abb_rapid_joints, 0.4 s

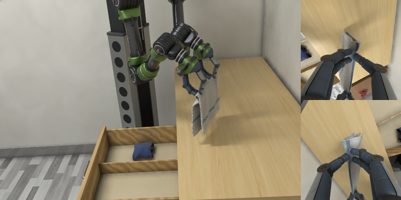R joints 28 2 131 29 -83 155, 503 -355 1020, 29 4 -96, -95 -12 -29, 2, tips 0 -10 145, 12 8 146, -12 9 145. L joints -58 25 99 -50 -91 -131, 479 -182 1020, 29 4 -96, 95 12 29, 0, tips 0 13 145, 12 -4 146, -12 -3 146. Torso joints 637. Base. Camera 1098 -1452 1597, -55 71 -43, 82 57 -10
T_ROB_R: MoveAbsJ [27.7,2.2,131.4,29.1,-83.1,155.2], vmax, fine, tool0;
T_ROB_R: g_MoveTo 1.7;
T_ROB_R: Set_thumb [0.0,-10.2,145.3];
T_ROB_R: Set_index [11.5,8.2,145.6];
T_ROB_R: Set_middle [-11.5,9.0,145.3];
T_ROB_L: MoveAbsJ [-57.9,24.8,99.0,-49.9,-90.7,-131.1], vmax, fine, tool0;
T_ROB_L: g_MoveTo 0.0;
T_ROB_L: Set_thumb [0.0,12.6,144.7];
T_ROB_L: Set_index [11.5,-4.2,145.7];
T_ROB_L: Set_middle [-11.5,-3.4,145.6];
Set_torso [637.5];
Set_base [0.0,0.0,0.0];

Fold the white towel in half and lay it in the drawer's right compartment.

T_ROB_R: MoveAbsJ [27.8,2.0,131.7,29.0,-83.1,155.2], vmax, fine, tool0;
T_ROB_R: g_MoveTo 0.0;
T_ROB_R: Set_thumb [0.0,6.8,137.0];
T_ROB_R: Set_index [11.5,-3.6,140.6];
T_ROB_R: Set_middle [-11.5,-1.9,140.7];
T_ROB_L: MoveAbsJ [-58.0,24.6,99.4,-50.0,-90.8,-131.2], vmax, fine, tool0;
T_ROB_L: Set_thumb [0.0,-3.1,137.6];
T_ROB_L: Set_index [11.5,6.9,140.6];
T_ROB_L: Set_middle [-11.5,7.6,140.3];
Set_base [49.3,-63.4,-13.8];
